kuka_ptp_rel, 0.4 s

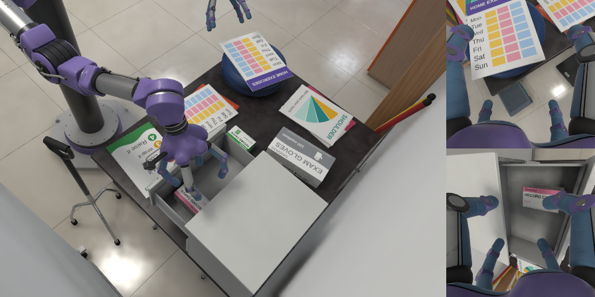R joints 62 17 50 36 -104 -92, 851 -502 1060, 41 -18 -89, -30 90 -32, 110, tips 0 -65 179, 64 0 179, 0 65 179, -65 0 179. L joints 12 32 91 90 -82 97, 672 325 897, 52 -54 -67, -36 -84 40, 195, tips 0 110 179, 110 0 179, 0 -110 179, -110 0 179. Camera 973 -899 1949, -9 50 -86, 94 33 10

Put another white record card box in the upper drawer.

R: PTP_REL {A1 -7.02, A2 -7.44, A3 15.76, A4 -7.93, A5 -1.35, A6 5.49}
R: GRIP(114.4)
